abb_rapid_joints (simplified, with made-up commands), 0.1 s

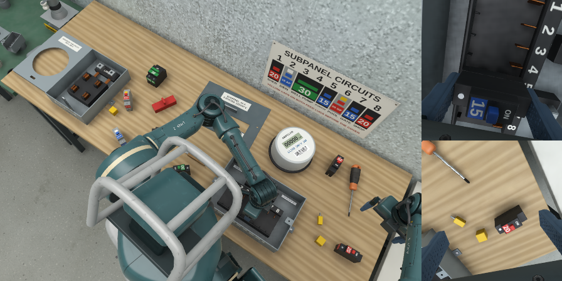R joints 119 48 -125 79 -69 82 26, 529 -345 1022, 0 0 -100, -4 -100 0, 110. L joints 81 6 -95 108 80 -87 -152, 307 -56 888, -1 0 -100, 96 27 -1, 75. Torso joints 391. Base. Camera 26 -137 1977, 28 31 -91, 76 -65 1
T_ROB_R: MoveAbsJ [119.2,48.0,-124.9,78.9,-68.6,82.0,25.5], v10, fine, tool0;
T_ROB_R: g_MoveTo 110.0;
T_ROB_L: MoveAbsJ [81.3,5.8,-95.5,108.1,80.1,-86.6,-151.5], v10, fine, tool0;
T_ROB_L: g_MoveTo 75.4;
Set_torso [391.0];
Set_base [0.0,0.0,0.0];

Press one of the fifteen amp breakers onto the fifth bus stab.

T_ROB_R: MoveAbsJ [119.2,47.9,-124.9,78.8,-68.5,82.0,25.4], v10, fine, tool0;
T_ROB_L: MoveAbsJ [79.6,5.7,-97.3,107.1,78.0,-85.1,-151.9], v150, fine, tool0;
T_ROB_L: g_MoveTo 65.4;
